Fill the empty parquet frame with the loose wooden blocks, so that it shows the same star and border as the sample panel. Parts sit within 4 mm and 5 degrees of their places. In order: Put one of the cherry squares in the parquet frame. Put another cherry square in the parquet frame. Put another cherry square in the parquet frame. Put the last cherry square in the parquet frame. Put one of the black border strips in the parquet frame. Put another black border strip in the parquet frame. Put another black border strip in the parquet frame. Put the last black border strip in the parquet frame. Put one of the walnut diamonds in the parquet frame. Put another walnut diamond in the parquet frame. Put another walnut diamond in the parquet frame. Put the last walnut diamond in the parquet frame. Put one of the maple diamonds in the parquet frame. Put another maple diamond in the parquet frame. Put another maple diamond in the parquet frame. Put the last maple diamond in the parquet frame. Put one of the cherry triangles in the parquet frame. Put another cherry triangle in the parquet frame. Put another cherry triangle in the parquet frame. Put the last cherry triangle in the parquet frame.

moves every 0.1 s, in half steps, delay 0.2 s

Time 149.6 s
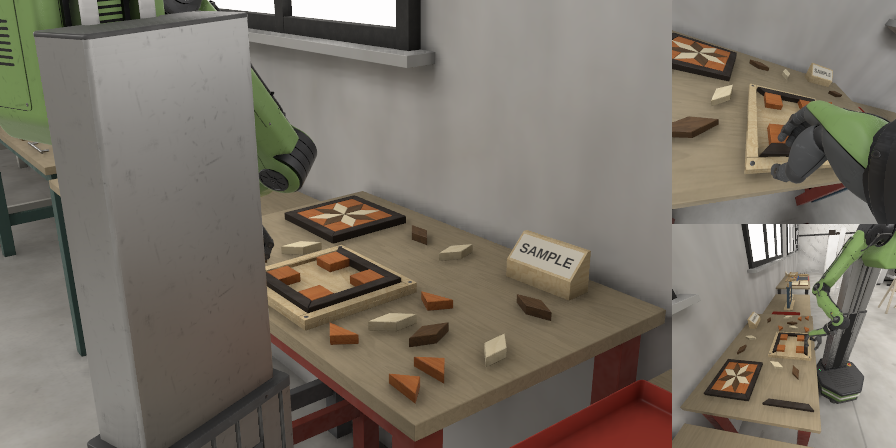C520 R446649623505598519600494505037t514521624i523573626m506573625r490540566e471584566

R449500532500536500500
R447500530500534502500
R445502528500534502500
R445508526498534502500
R447514520498530502500
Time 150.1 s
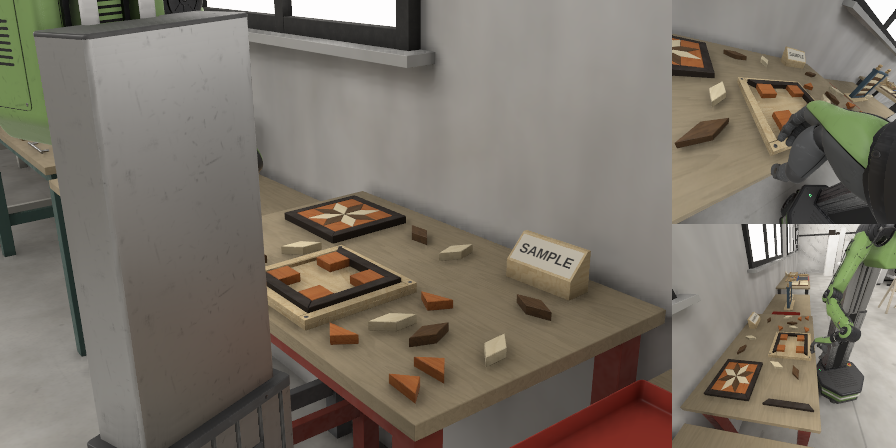C520 R432649632510598516596495472037t514521624i523573626m506573625r490540566e447586576

R460514511500522502500
R476510505500514502500
R490506500
R496502500
hold
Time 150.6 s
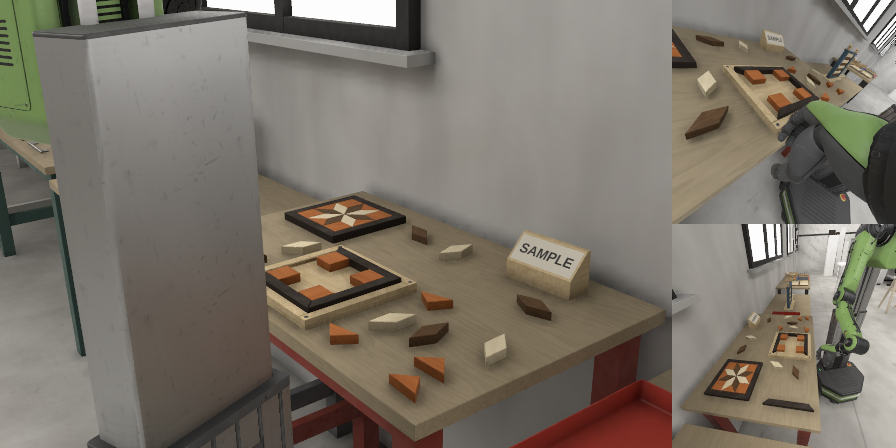C520 R423652634511599513589496455037t514521624i523573626m506573625r490540566e432582582

hold
hold
hold
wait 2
B502500499
B508500495
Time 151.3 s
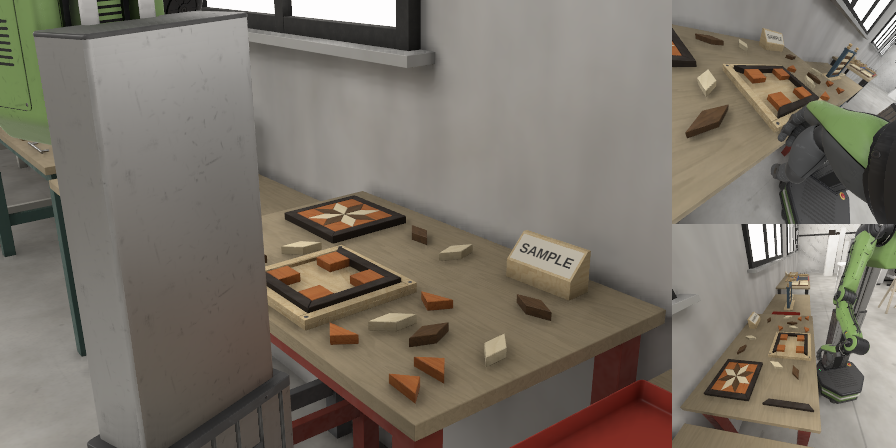C520 R423652634511599513590496456037t514521624i523573626m506573625r490540566e432582582

B517500489
B527500482
R496504504 B536499476
B544499471
B550499468
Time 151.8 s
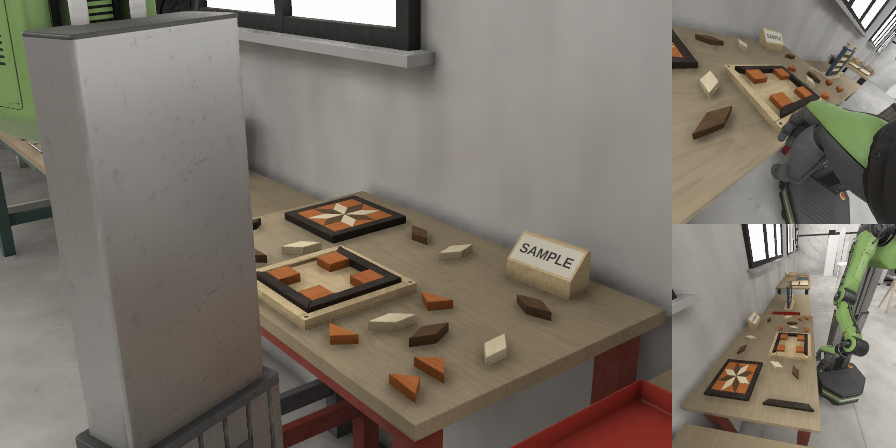C520 R422652639511599513588496452037t514521624i523573626m506573625r490540566e428582588

R500500502 B556498465
B561498460
B566497459
B569497457
B570497456
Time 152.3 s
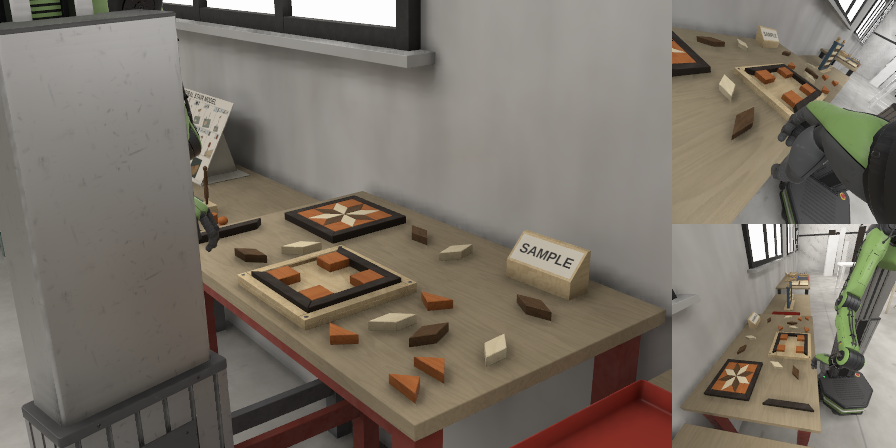C520 R419652658513599511581496441037t514521624i523573626m506573625r490540566e418582607

B570497457
B569497457
B566497458
B563497460
B559498464
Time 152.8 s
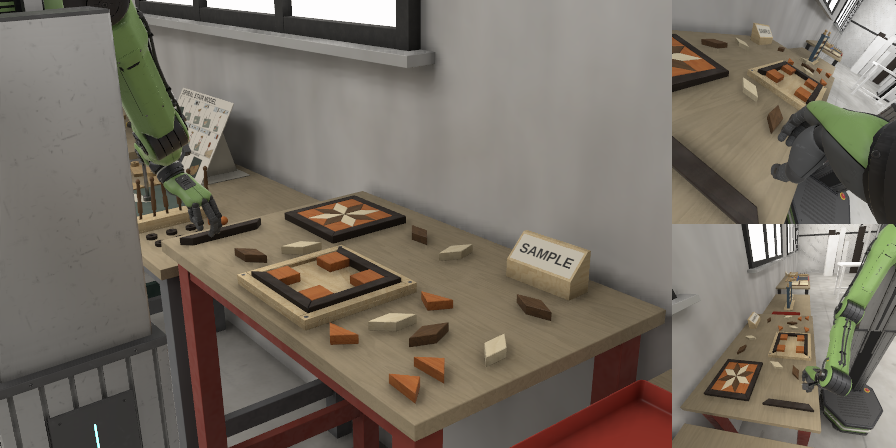C520 R419652682515599509570496428037t514521624i523573626m506573625r490540566e409582631

B553498468
B546498471
B538499476
B530499483
R499498498 B521499487
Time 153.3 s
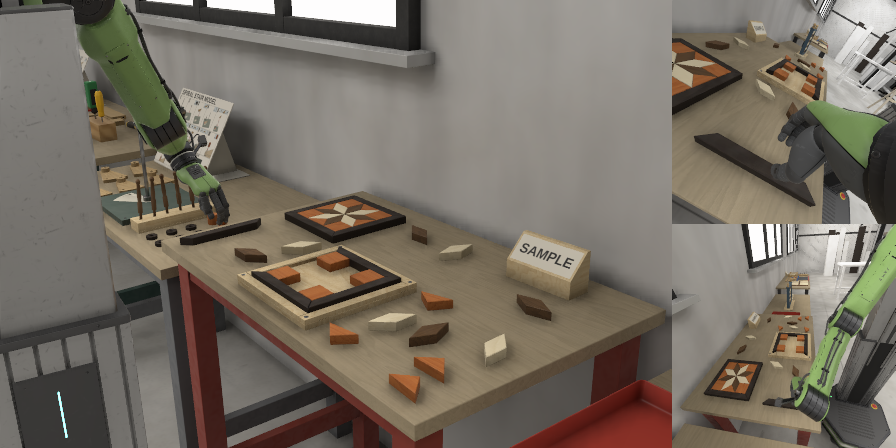C520 R422653700516599507560496420037t514521624i523573626m506573625r490540566e406582650

B512499492
hold
hold
hold
hold
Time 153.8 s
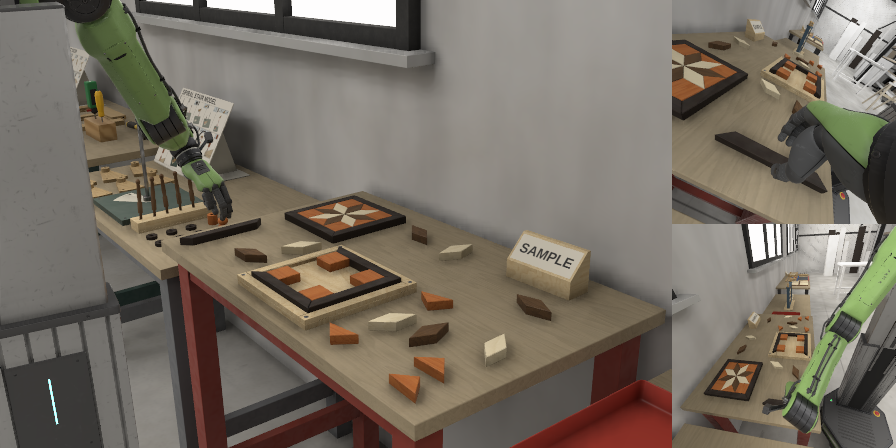C520 R422652705516599506557496418037t514521624i523573626m506573625r490540566e405582654

hold
hold
hold
R501498497
hold
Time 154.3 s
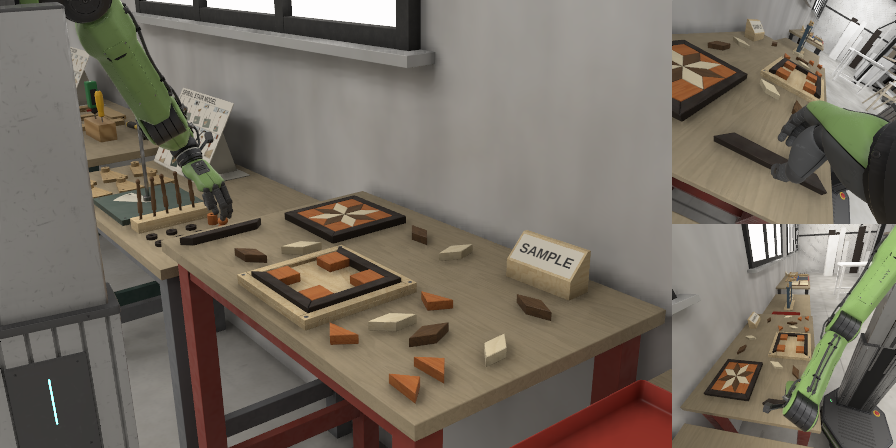C520 R423652705516599506557496418037t514521624i523573626m506573625r490540566e405582654

hold
R501514497 B500500500
R504528495503502501500
R506538494
R504542495502500503500
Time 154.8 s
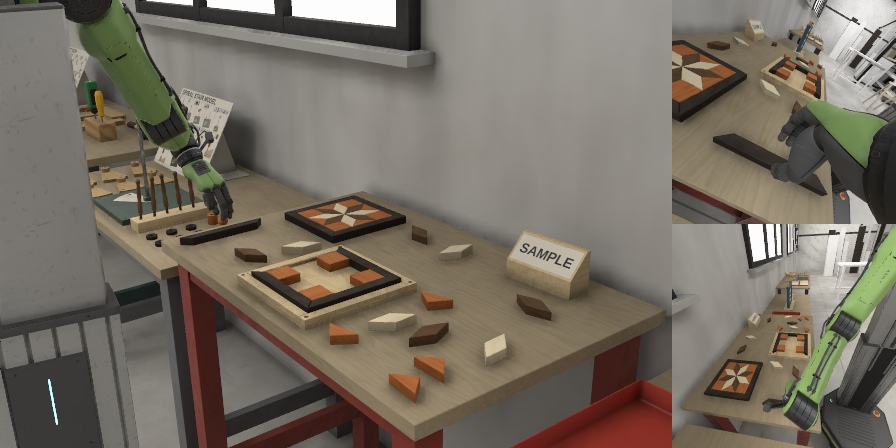C520 R423654704516599506557496418037t514521624i523573626m506573625r490540566e405582654

R501536497502500503500
R500524500502500503500
R500512500
hold
hold
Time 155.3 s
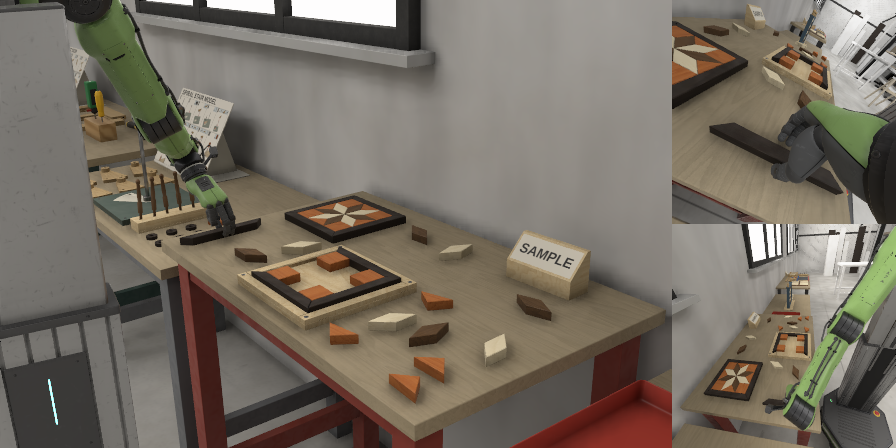C520 R424663703513599508556499417037t514521624i523573626m506573625r490540566e402581656

Rt501504501i500495500m500496500
Rt501512501i500488500m500488500
Rt500512500m500488500
Rt500506499i500497499m500497499r500500499
R500500500t501509497i499497498m500498498r500500497
Rt501515495i499494498m500495497
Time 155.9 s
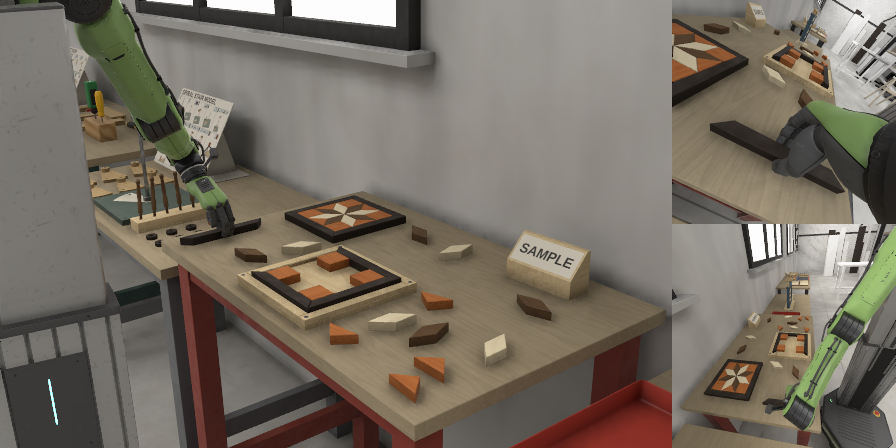C520 R424663703513599508557499418020t515528625i524564626m506564626r490540566e402581656

Ri499493498r500500497
Rt501513496i499491498m499492497r500500497
hold
Rr500500497
Rr500500497
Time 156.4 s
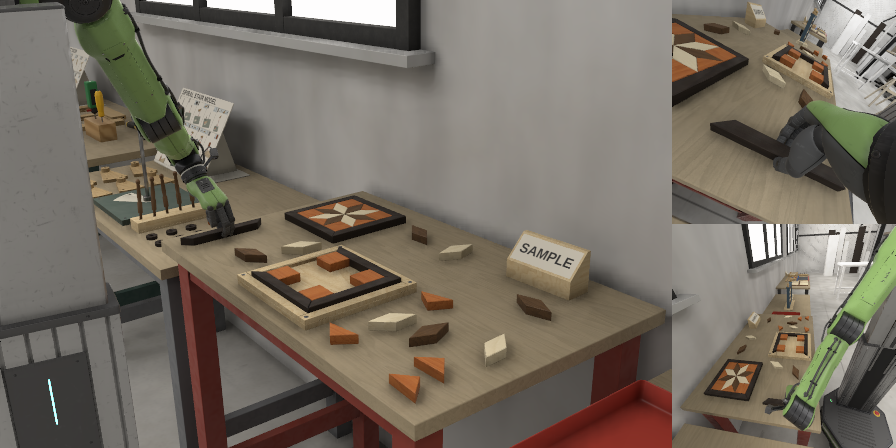C520 R424663703513599508557499418019t515531624i523564625m506565625r490540562e402581656

R500498500
R500488500499500498500t502514496r500501497
R500474500498498497500
R505460497498492497500
R511450491496484498500t501514496m500494498r500501499
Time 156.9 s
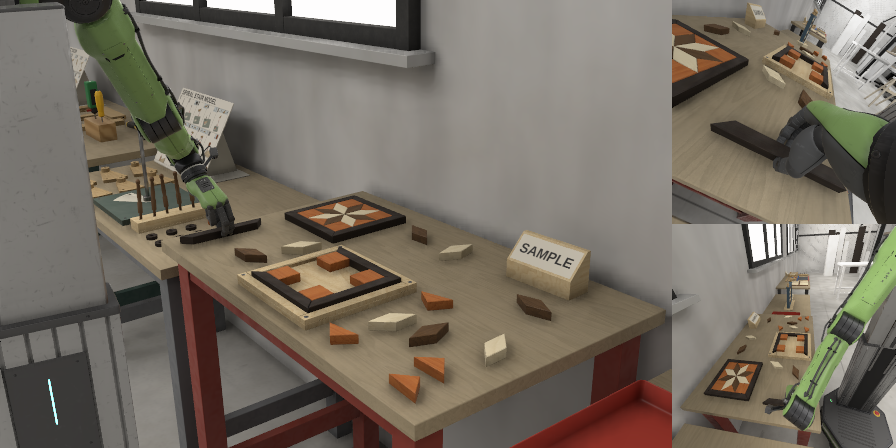C520 R424661703514599508557499418019t515530624i523564625m506564625r490541557e403582655

R519448482495476499500
R525454471495470499500
R527472460497466499500
R525488452502466499500
R517502455503476498500
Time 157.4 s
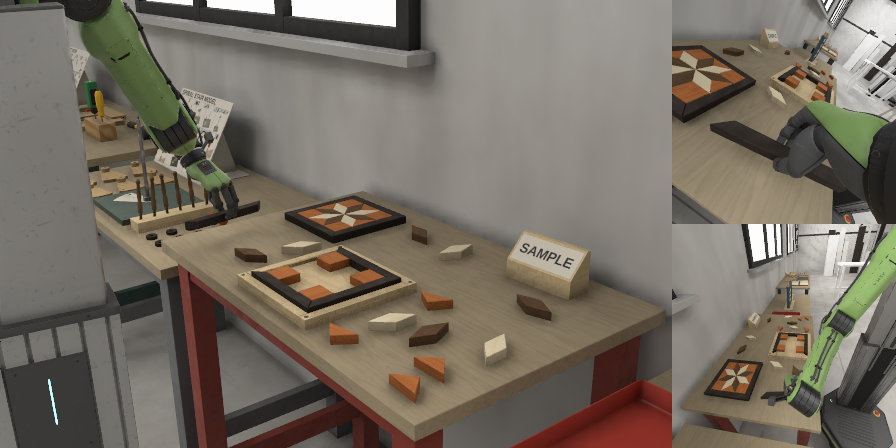C520 R428649699514599507572495431019t515530624i523564625m506564625r490542556e416586641

R510510466504484500500
R506508483504492500500
R501504495
hold
R498500501
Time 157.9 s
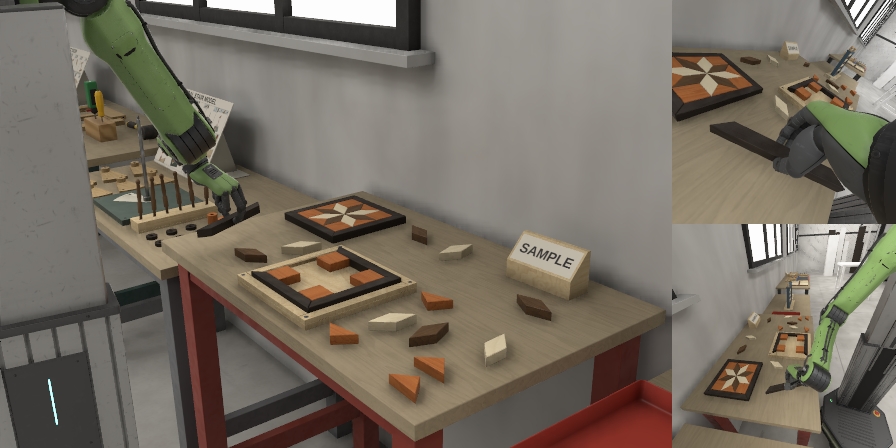C520 R432650690513598513583496444019t515530624i523564625m506564625r490542556e423586630

B499500499
B491500491
B477500478
B468501467
B470501466
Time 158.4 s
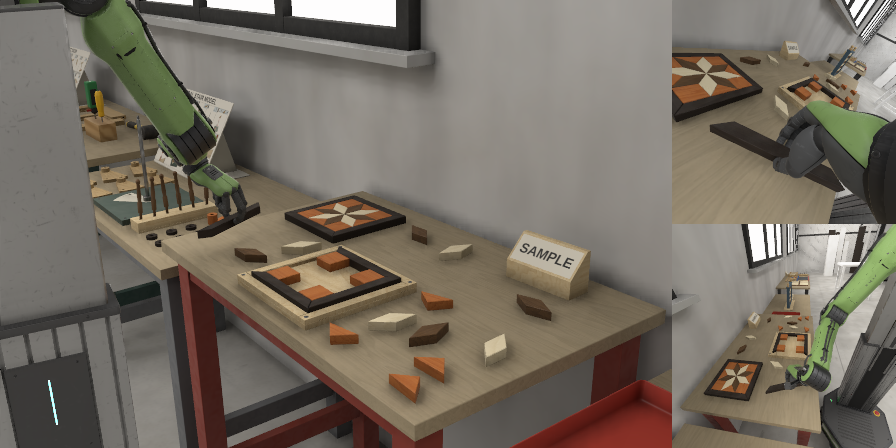C520 R434651688514598512582496443019t515530624i523564625m506564625r490542556e426587624

B482501479
B494500487
B501500481
R494502512 B502500464
B501500449
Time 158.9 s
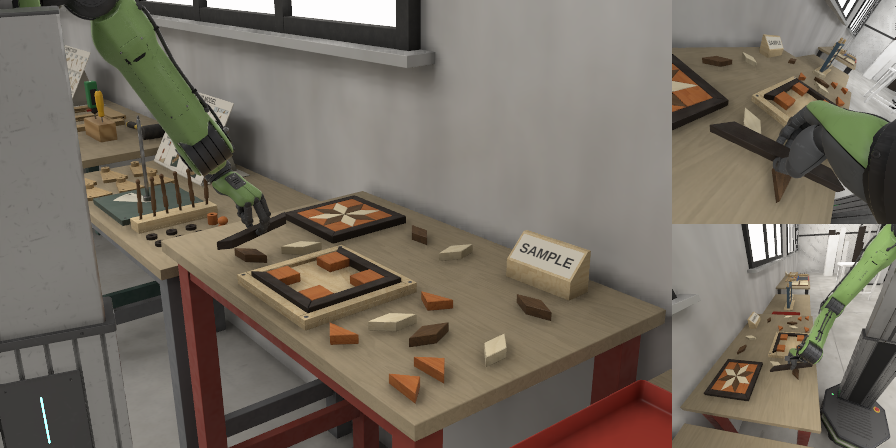C520 R449650669514598512577496436019t515530624i523564625m506564625r490542556e434587610

R508498488 B499500439
B499500438
B499500443
B500500456
B500500473
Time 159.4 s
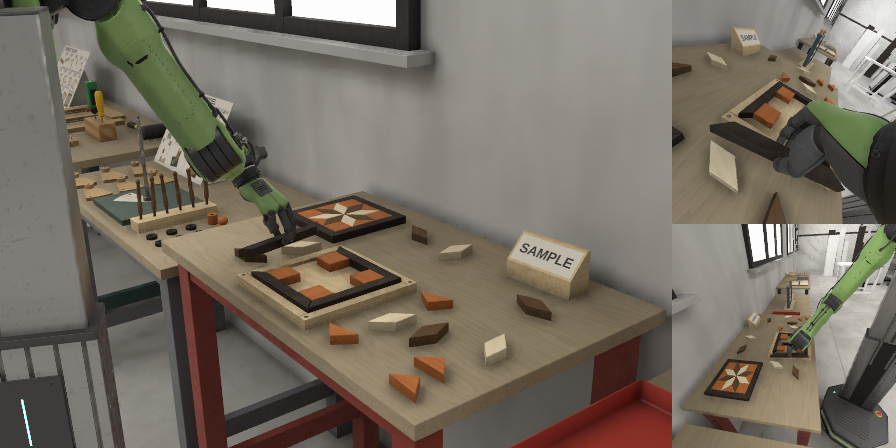C520 R469650649517598508562496422019t515530624i523564625m506564625r490542556e442586593

B500500490
R500498500
hold
hold
hold
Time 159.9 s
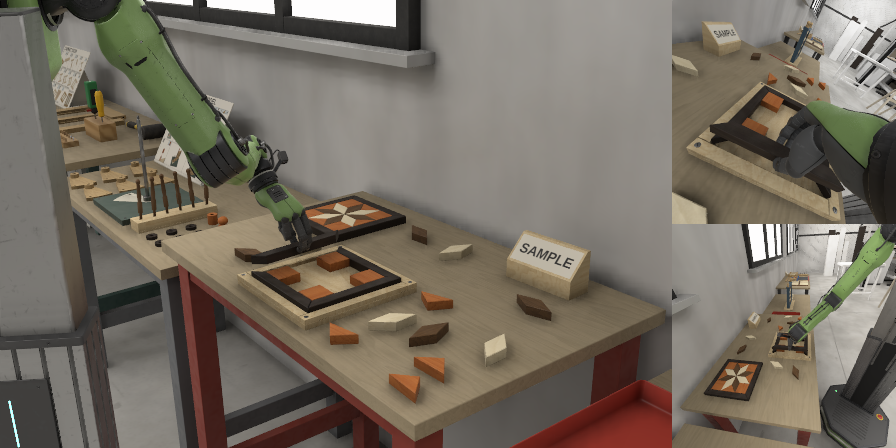C520 R474650642517598507556496418019t515530624i523564625m506564625r490542556e443587590

hold
hold
R500508500500502500500
R499514502
R499510502500502500500
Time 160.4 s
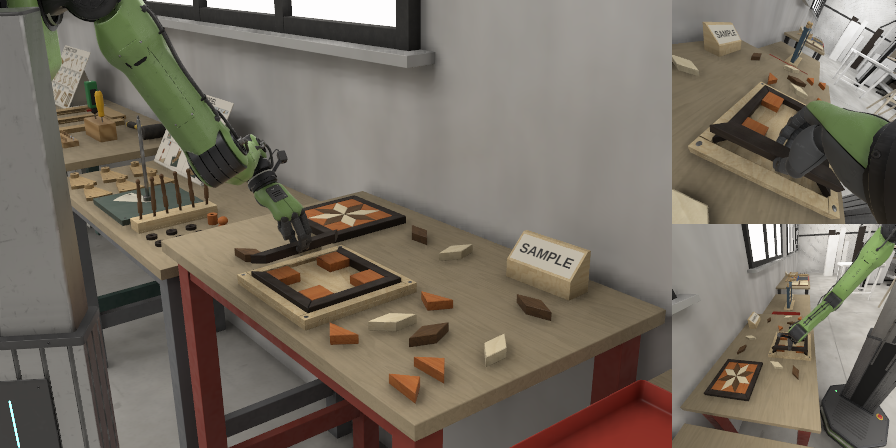C520 R474650643517598507556496418019t515530624i523564625m506564625r490542556e443587590

hold
R498500499500500500500
hold
hold
R499500502
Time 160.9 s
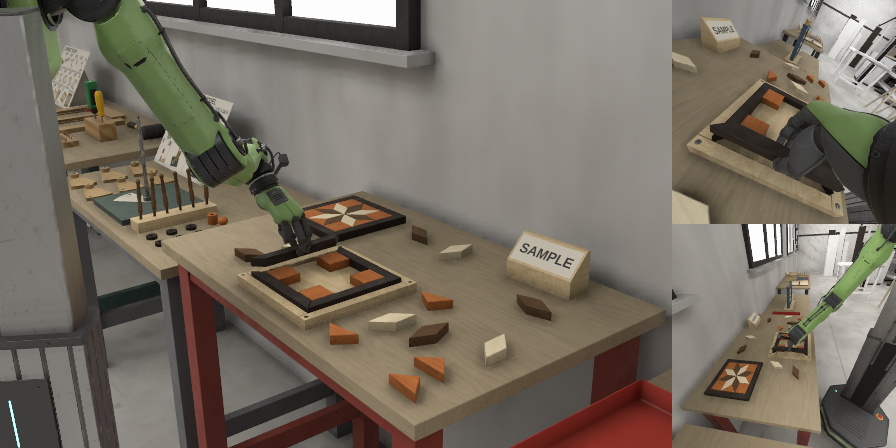C520 R474652643517598507555496417019t515530624i523564625m506564625r490542556e443587590

R499502502
R500506500
R500510500502500501500
R498512499
R498512499
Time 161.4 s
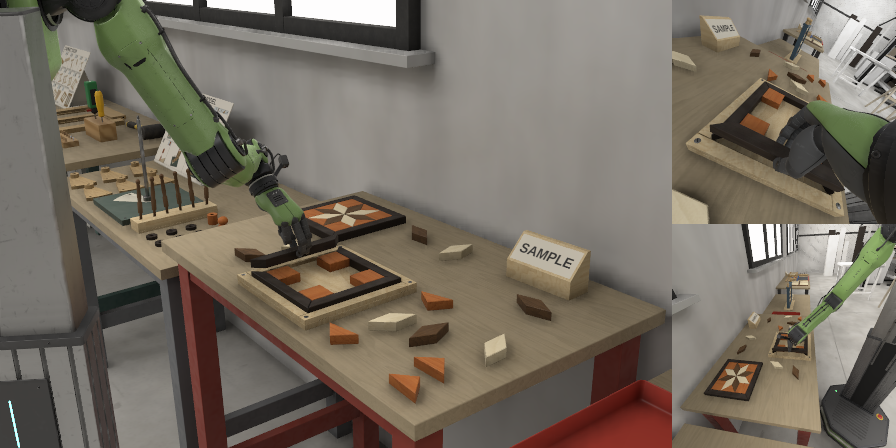C520 R474654643516598507555497417019t515530624i523564625m506564625r490542556e442587591

R500512500
R500510500502500501500
R498510499
R498510499
R500510500
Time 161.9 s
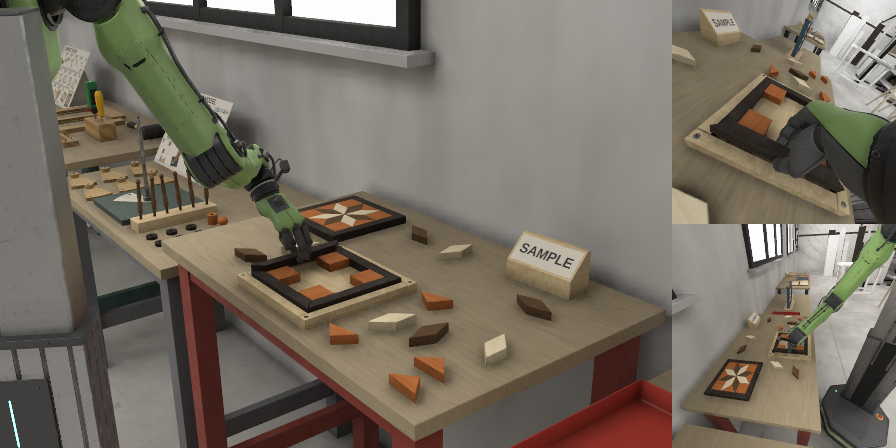C520 R474657642515599508555498417019t515530624i523564625m506564625r490542556e442587591

R500508500499500502500
hold
hold
hold
Rt501507498i500496499m500497499
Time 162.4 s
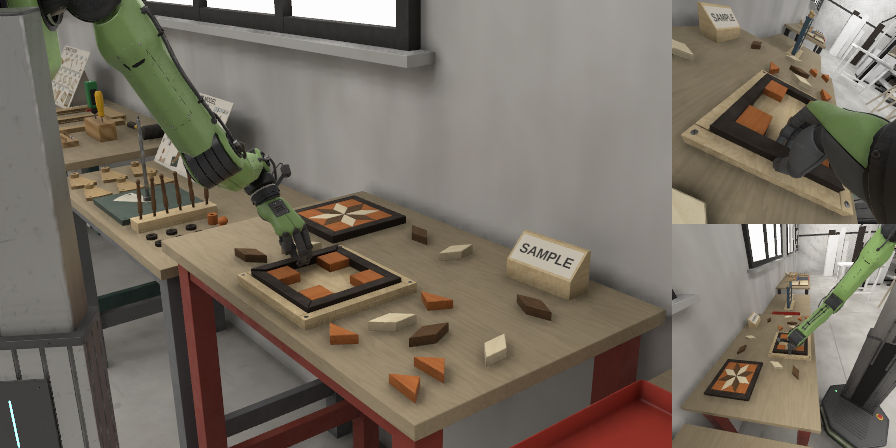C520 R474659642514599508555498417019t515530624i523564625m506564625r490542556e441588592

Rt499500500i500499500m500499500
Rt500498500i500502500m500502500
Rt500498500i500503500m500503500
Rt500497500i500504500m500504500
Rt500496500i500505500m500504500r500499502
Rr500499505
Rr500498506
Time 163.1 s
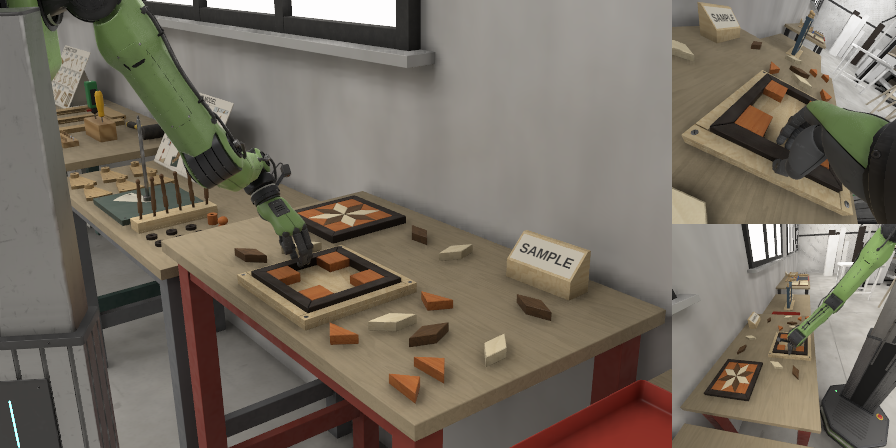C520 R474659642514599508555498417026t515526624i524568625m506568625r490542556e441588592

Rm500501500r500499506
Rr500499505
hold
Rr500500502
hold
